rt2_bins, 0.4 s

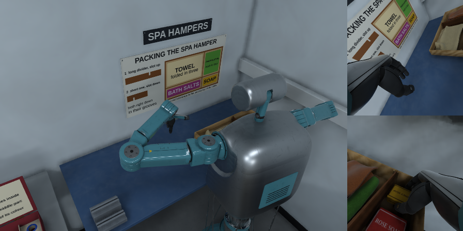R 374 -514 37, 42 7 -91, 16 -99 0, 28, tips 15 17 124, 15 75 125, 6 44 63. L 367 259 334, -1 0 -100, -93 36 1, 30, tips 15 -24 124, 21 -69 125, 4 -69 125. Base. Camera -580 695 1200, 72 -35 -60, -42 -91 2

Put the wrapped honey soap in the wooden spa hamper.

0 128 128 124 128 128 128 183 127 119 130 127 137 130 128 128 127 128 128 128 128 128 128 174 128 128 128 128 128 128 128 128 128 128 128 128
